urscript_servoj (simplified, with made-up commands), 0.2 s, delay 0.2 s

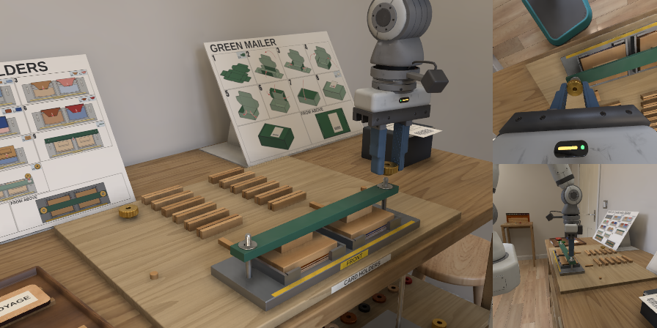R joints 12 14 140 0 25 -165, 381 -66 932, 0 0 -100, 45 90 0, 29. Torso joints 524. Base. Camera 101 644 1191, 59 -74 -33, -79 -62 -2
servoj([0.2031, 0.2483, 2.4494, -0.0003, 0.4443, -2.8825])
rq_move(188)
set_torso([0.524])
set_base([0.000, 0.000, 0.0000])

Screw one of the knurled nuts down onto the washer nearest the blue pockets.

servoj([0.2033, 0.2555, 2.4499, -0.0003, 0.4362, -2.8806])
rq_move(210)
